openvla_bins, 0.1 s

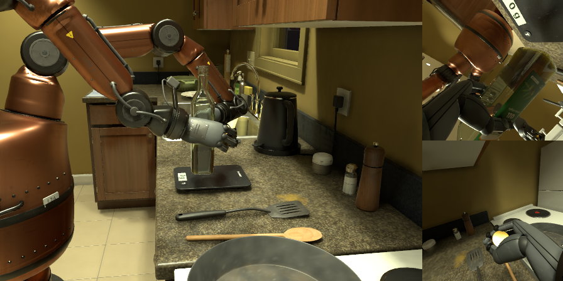R 38 0 770, 51 30 81, 80 17 -57, 0, tips 14 41 99, 23 43 102, 4 41 101, -8 37 47. L -24 -28 959, 5 32 -95, 100 -3 5, 55, tips 15 -5 104, 18 -72 105, 4 -72 106, -10 -72 102. Camera 434, 1 -96 -29

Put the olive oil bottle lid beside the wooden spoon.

129 136 130 128 143 133 0 128 128 128 128 128 128 128 128 128 128 128 128 129 126 130 128 125 127 126 128 128 128 128 128 128 128 128 128 128 128 128
